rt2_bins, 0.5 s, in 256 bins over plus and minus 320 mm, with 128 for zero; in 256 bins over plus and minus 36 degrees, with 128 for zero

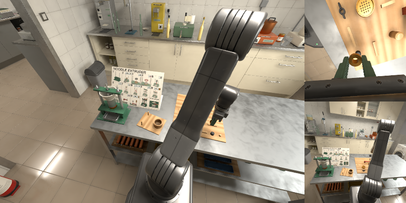R 432 -242 141, 0 0 -100, 96 -28 0, 30. Base. Head 13 45. Camera -89 17 762, 69 16 -71, 23 -97 0

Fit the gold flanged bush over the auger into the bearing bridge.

0 130 183 145 127 128 130 255 128 128 128 128 128
